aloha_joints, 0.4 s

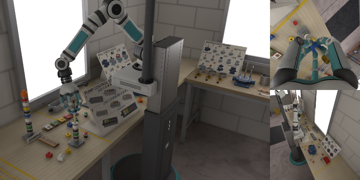R joints -62 33 105 30 50 -48, 212 498 1011, -37 12 -92, 4 99 12, 26, tips 0 -20 146, 21 -8 147, 14 18 147, -11 17 146, -18 -6 145. Torso joints 778. Base. Camera -691 1415 1744, 45 -78 -43, -86 -51 4
[-1.086, 0.577, 1.836, 0.528, 0.865, -0.844, 0.16, 0.000, -0.020, 0.146, 0.021, -0.008, 0.147, 0.014, 0.018, 0.147, -0.011, 0.017, 0.146, -0.018, -0.006, 0.145, 0.778, 0.000, 0.000, 0.000]

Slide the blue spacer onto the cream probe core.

[-0.995, 0.732, 1.788, 0.760, 0.940, -1.122, 0.07, 0.000, -0.016, 0.144, 0.010, -0.003, 0.142, 0.005, 0.008, 0.141, -0.006, 0.012, 0.143, -0.013, -0.007, 0.144, 0.778, 0.000, 0.000, 0.000]
